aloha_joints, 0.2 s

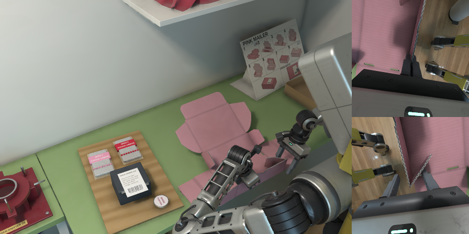R joints 80 57 -103 121 -99 58 -25, 357 -149 45, 2 31 -95, 100 -2 2, 58. L joints 41 31 -60 118 -124 85 -21, 357 26 48, 7 -37 -92, -100 0 -8, 3. Torso joints 407. Base. Camera -254 689 1060, 67 -40 -63, -52 -85 -2
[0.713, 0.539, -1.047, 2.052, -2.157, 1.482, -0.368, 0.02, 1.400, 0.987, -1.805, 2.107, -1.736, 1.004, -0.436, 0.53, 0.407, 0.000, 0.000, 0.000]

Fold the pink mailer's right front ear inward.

[0.712, 0.537, -1.049, 2.044, -2.154, 1.478, -0.377, 0.00, 1.362, 0.984, -1.802, 2.179, -1.852, 0.934, -0.338, 0.17, 0.407, 0.000, 0.000, 0.000]
